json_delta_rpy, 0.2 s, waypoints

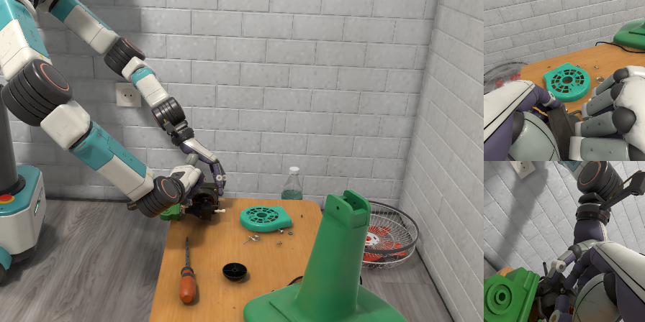R 569 -323 331, 46 44 -77, 20 79 58, 0, tips 17 35 104, 19 60 104, 6 36 86, -9 31 78, -18 33 70. L 597 -304 331, -14 -45 -88, -98 16 7, 73, tips 13 -8 123, 21 -97 121, 4 -95 123, -12 -94 120, -28 -91 104. Camera 434 -1469 951, 20 89 -41, 98 -20 4

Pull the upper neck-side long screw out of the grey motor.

{"right": {"position": {"x": 0.6, "y": -0.8, "z": -1.9}, "rotation": {"roll": 0.0, "pitch": -0.2, "yaw": 0.2}, "thumb": {"thumb_x": -0.1, "thumb_y": 0.2, "thumb_z": -0.1}, "index": {"index_x": -0.3, "index_y": 0.0, "index_z": 0.0}, "middle": {"middle_x": -0.1, "middle_y": 0.2, "middle_z": -0.6}, "ring": {"ring_x": 0.0, "ring_y": -0.3, "ring_z": -0.9}, "little": {"little_x": 0.7, "little_y": 0.1, "little_z": -0.3}}, "left": {"position": {"x": -0.1, "y": -0.8, "z": -1.2}, "grip": 0.62, "thumb": {"thumb_x": 2.6, "thumb_y": -44.9, "thumb_z": -14.9}, "index": {"index_x": -0.1, "index_y": 25.1, "index_z": 2.1}, "middle": {"middle_x": 0.4, "middle_y": 19.1, "middle_z": -1.0}, "ring": {"ring_x": -0.5, "ring_y": 5.8, "ring_z": 0.8}, "little": {"little_x": 0.0, "little_y": -0.1, "little_z": 0.3}}}
